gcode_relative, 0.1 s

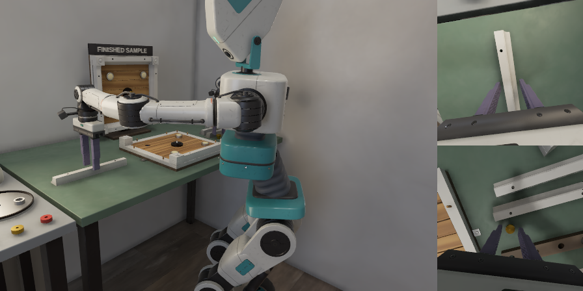R 225 -503 38, -1 0 -100, -80 -60 0, 45. L 604 106 37, 0 0 -100, 87 -49 0, 53. Base. Camera 0 1104 476, 13 -94 -30, -99 -15 6

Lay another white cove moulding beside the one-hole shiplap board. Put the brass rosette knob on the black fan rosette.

T1 G91 G1 X0.1 Y0.0 Z-4.6
T2 G91 G1 X-0.5 Y0.5 Z-6.4
